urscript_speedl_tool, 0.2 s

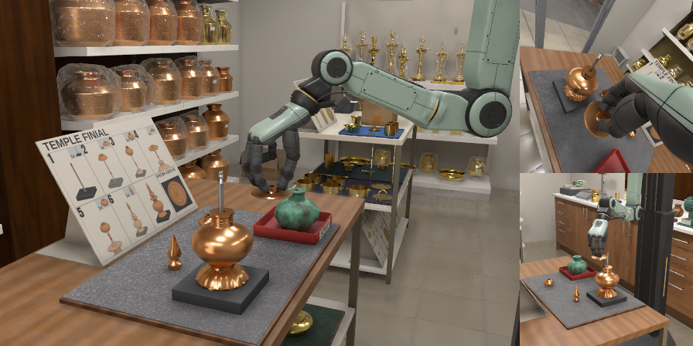R 27 282 968, -1 100 0, -98 -1 -22, 18, tips 19 36 149, 31 73 150, 8 74 150, -14 50 71. Camera 476, 0 26 97, 100 -1 0

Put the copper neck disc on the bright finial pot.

speedl(in_tool([0.044, 0.054, -0.216, 0.02, 0.00, -0.06]), a=5)
rq_move(248)
set_thumb([0.000, 0.000, 0.000])
set_index([0.000, 0.000, 0.000])
set_middle([0.000, 0.000, 0.000])
set_ring([0.000, 0.004, -0.010])
